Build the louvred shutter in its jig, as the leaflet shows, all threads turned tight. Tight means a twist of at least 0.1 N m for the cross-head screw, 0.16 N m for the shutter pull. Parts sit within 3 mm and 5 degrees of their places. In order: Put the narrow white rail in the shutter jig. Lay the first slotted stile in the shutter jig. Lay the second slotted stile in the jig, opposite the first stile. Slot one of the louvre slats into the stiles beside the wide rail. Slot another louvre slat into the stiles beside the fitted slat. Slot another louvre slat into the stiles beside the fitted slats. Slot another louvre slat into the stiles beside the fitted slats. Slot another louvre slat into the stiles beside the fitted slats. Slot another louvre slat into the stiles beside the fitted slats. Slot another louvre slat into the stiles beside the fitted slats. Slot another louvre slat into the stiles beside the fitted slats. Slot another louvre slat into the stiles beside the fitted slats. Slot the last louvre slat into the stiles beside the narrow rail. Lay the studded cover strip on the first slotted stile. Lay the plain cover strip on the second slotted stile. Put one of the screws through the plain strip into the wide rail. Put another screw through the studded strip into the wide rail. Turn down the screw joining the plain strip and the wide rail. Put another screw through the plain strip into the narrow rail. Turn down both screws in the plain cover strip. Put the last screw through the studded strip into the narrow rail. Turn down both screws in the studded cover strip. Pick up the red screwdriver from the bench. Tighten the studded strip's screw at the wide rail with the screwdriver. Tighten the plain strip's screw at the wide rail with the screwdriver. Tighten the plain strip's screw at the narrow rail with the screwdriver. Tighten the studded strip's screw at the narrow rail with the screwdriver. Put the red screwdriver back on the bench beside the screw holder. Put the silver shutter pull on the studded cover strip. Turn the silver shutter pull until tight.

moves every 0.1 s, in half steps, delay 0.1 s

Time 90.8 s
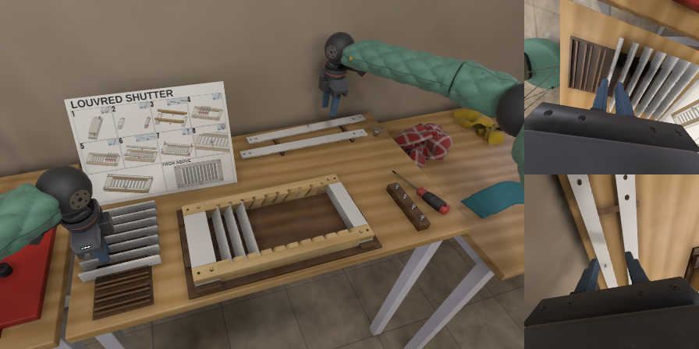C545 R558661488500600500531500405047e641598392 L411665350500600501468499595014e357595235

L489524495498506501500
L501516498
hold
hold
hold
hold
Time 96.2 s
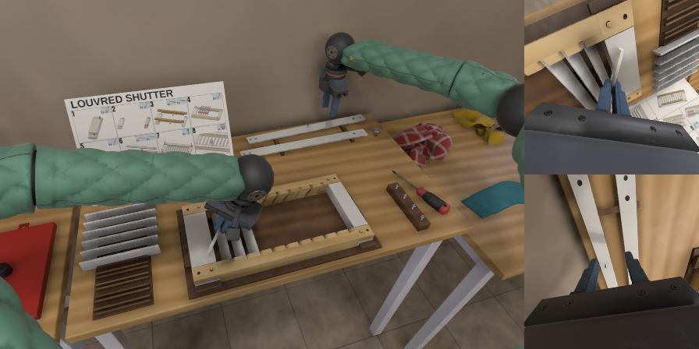C545 R559661489499600499531500405047e642597391 L479664368461591513411459521005e394569311

L581496515504464514500
L581496515502464513500
L579496515502464513500e602502584
L573496513502466513500e599502573
L572496511501468511500e594508565
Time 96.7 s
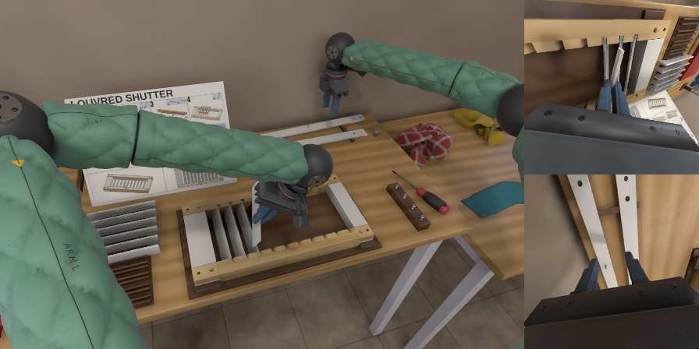C545 R559661489499600499531500405047e642597391 L499663373448586501414449493005e415567330

L554502508500474508500e573518551
L532512503500482506500e550520536
L509522498501488504500
L493522494
L489516495
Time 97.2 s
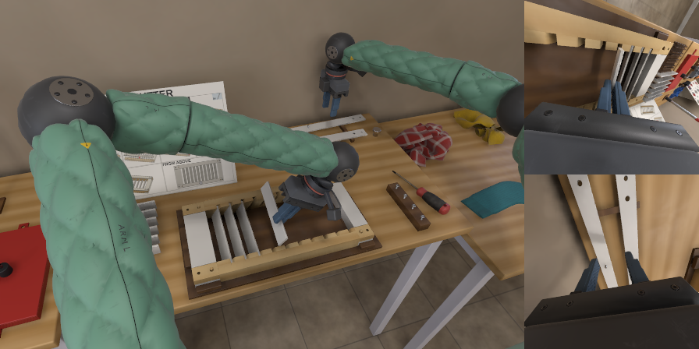C545 R559661489499600499531500405047e641597391 L509667374443582491421443478005e432568341

L493506496
hold
hold
hold
hold
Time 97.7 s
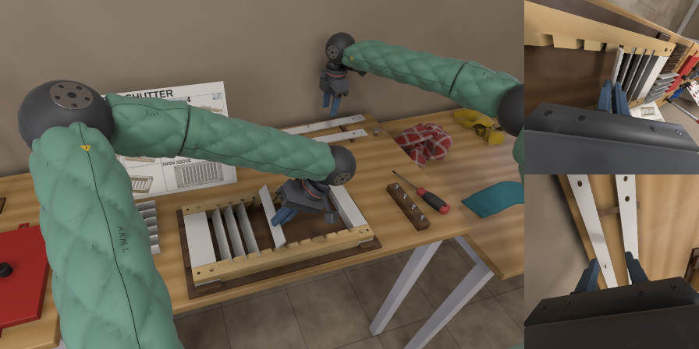C545 R559661489499600499531500405047e642597391 L508669374443582491421443478005e431569341

hold
hold
hold
L495498496
hold
hold
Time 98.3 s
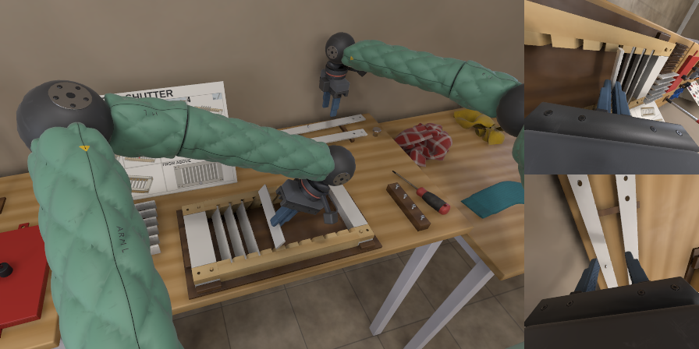C545 R559661489499600499531500405047e642597391 L508669374443582491421443478005e431569341

hold
L495504496
L489510495
L489510495
L493506494
L496504493
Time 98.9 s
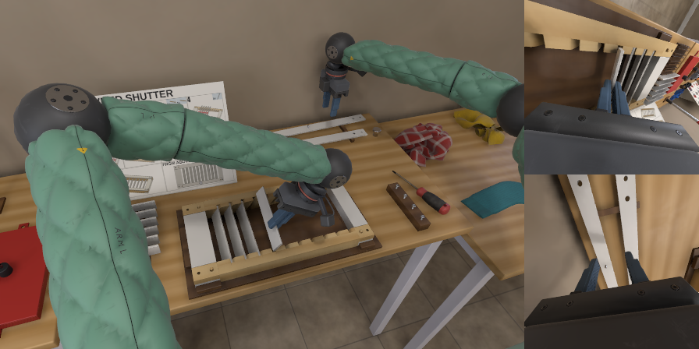C545 R559661489499600499531500405047e642597391 L506671374443582491421443478005e430570341

L496504493498498499500
L494504492496498499500
L493506494496496499500
L491510495496496499500
L487514496496498499500
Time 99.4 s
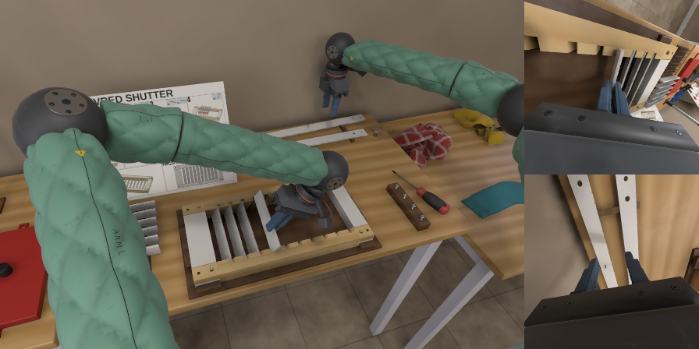C545 R559661489499600499531500405047e642597391 L505672373444582488421443478005e429572341

L485516496496498499500
L485516495496498499500
L487516496498498499500
L488512497
L493506496
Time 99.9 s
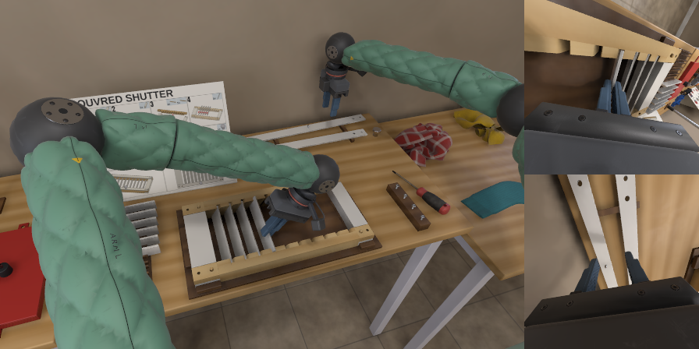C545 R559661489499600500531500405047e642597391 L502677372445582484421443478005e426576340

hold
hold
hold
L499496498500500500510
L499496498500500500509
hold
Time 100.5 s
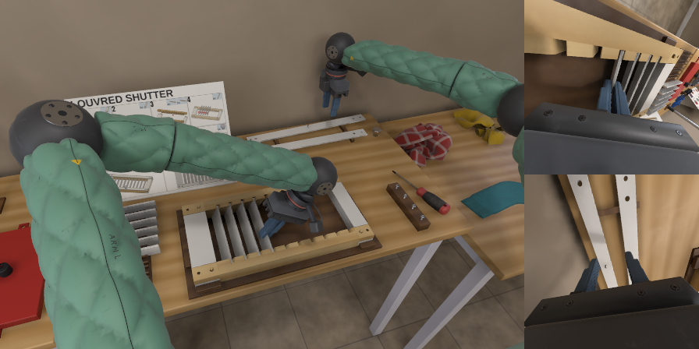C545 R559661489499600499531500405047e642597391 L501678372445582484421443478008e425576340

L499498498
L506488500
L518472503
L517456505501504498500e514482502
L505446504502512494500
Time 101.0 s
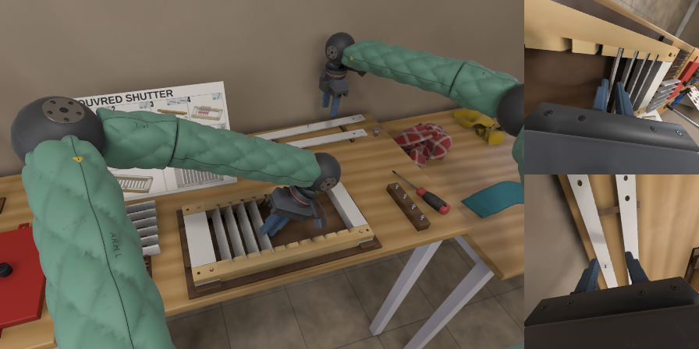C545 R559661489499600499531500405047e642597391 L503674373445582485421443479014e427574340

L473450498503524490500
L432474490502536486500
L402490486501542484500e391506424
L394496484499544483500e384512412
L396496484499546483500e383518401
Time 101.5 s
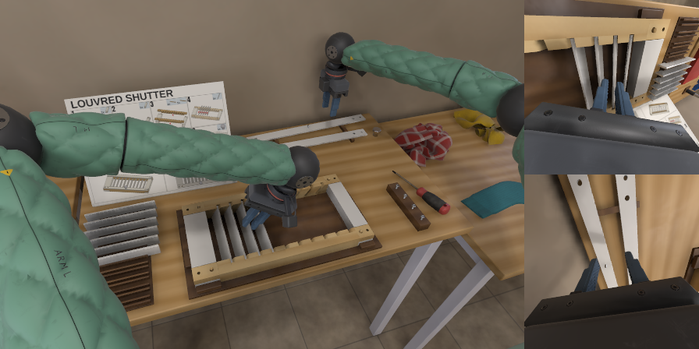C545 R558661489500600500531500405047e641597391 L489667372453588500412453502014e411570328

L399494483499546483500e388528392
L401492481497546482500e394530384
L401494481494544484500e402534380
L397494480492546483500e408540373
L398494478492546485500e420542374
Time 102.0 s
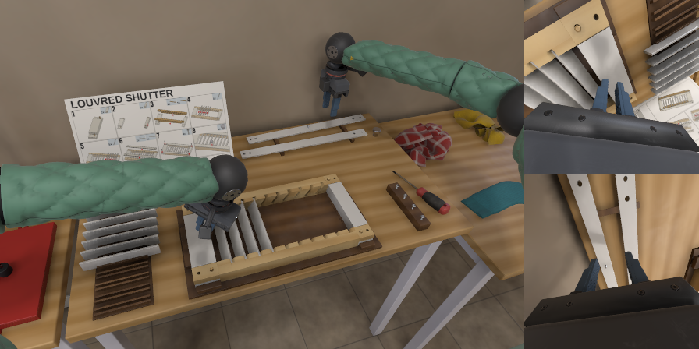C545 R559661489499600500531500405047e642597391 L462666368471595514415468541014e381574296

L397494480491546487500e435542381
L397494480489546486500e446542386
L400494479487546488500e457540398
L402492478486544490500e469534414
L402492478486544490500
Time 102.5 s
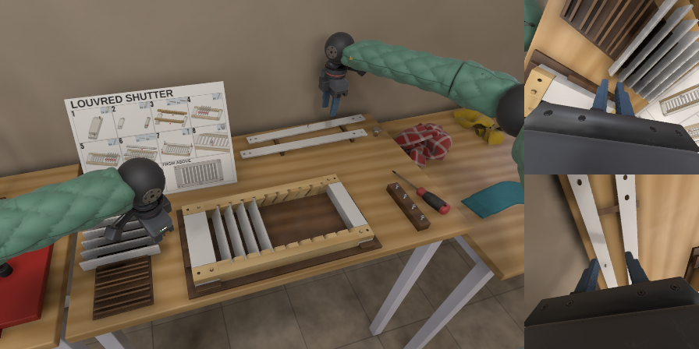C545 R558661488500600500531500405047e642598391 L434665362489599512436484575014e363585262

L408492479486542492500
L418494480487538494500
L428494483488534497500e493512473
L444500486490526497500e497506489
L458512488492520498500e499506498
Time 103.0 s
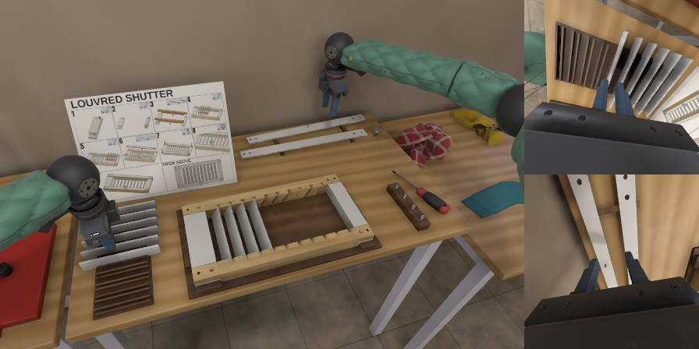C545 R558661488500600500531500405047e641598392 L411664357499600503465497594014e358593243

L476524491496512501503
L488524497498506501500
L498516499
L502506499
hold
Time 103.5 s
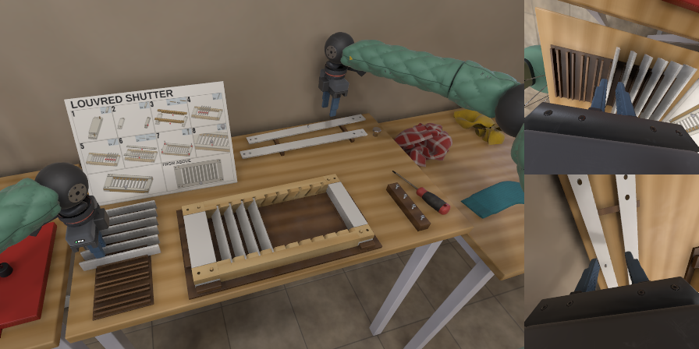C545 R558661489500600500531500405047e641598392 L406670356500600499473501596017e357595241

hold
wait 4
L506496500
hold
hold
hold
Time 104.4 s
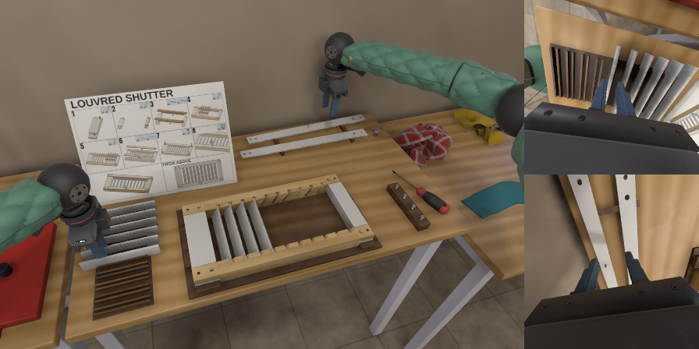C545 R558661488500600500531500405047e641598392 L407670356500600499473501596017e357595241

L502510499
L502526499
L502534499
L503530497502500501500
L503522497
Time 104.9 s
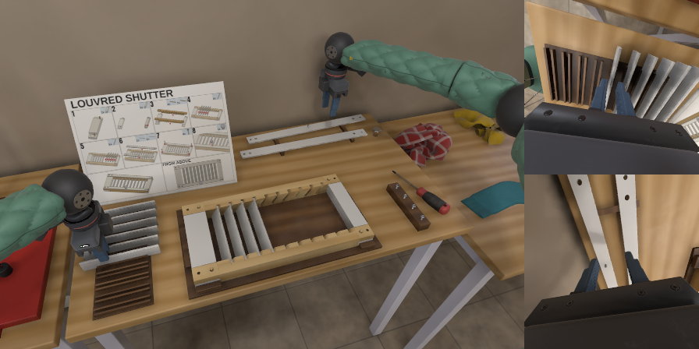C545 R558661488500600500531500405047e641598392 L407675356500600499473501596017e357596242

L502516499
L502506499
L502500499
hold
hold
L502496499500500500483
